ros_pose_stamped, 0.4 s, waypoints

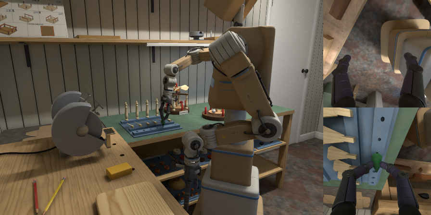R 446 -189 867, 12 17 -98, -82 57 0, 11, tips 0 -15 145, 0 12 146. L 130 291 704, 0 0 -100, 0 -100 0, 126, tips 0 75 146, 0 -74 147. Base. Camera -61 1033 1263, 38 -89 -24, -92 -39 -1
right_pose: {position: {x: 0.4458, y: -0.1887, z: 0.8666}, orientation: {x: -0.461, y: 0.881, z: 0.047, w: 0.093}}
right_gripper: {position: 0.0108}
right_thumb: {thumb_x: 0.0000, thumb_y: -0.0149, thumb_z: 0.1452}
right_index: {index_x: 0.0000, index_y: 0.0125, index_z: 0.1457}
left_pose: {position: {x: 0.1302, y: 0.2905, z: 0.7045}, orientation: {x: -1.000, y: 0.000, z: 0.001, w: 0.001}}
left_gripper: {position: 0.1261}
left_thumb: {thumb_x: 0.0000, thumb_y: 0.0746, thumb_z: 0.1460}
left_index: {index_x: 0.0000, index_y: -0.0741, index_z: 0.1465}
base: {forward: 0.0000, left: 0.0000, turn_left: 0.000}

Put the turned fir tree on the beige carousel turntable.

right_pose: {position: {x: 0.4458, y: -0.1895, z: 0.8847}, orientation: {x: -0.462, y: 0.881, z: 0.047, w: 0.092}}
right_gripper: {position: 0.0000}
right_thumb: {thumb_x: 0.0000, thumb_y: -0.0067, thumb_z: 0.1420}
right_index: {index_x: 0.0000, index_y: 0.0011, index_z: 0.1408}
left_pose: {position: {x: 0.1303, y: 0.2906, z: 0.7044}, orientation: {x: -1.000, y: 0.000, z: 0.001, w: 0.001}}
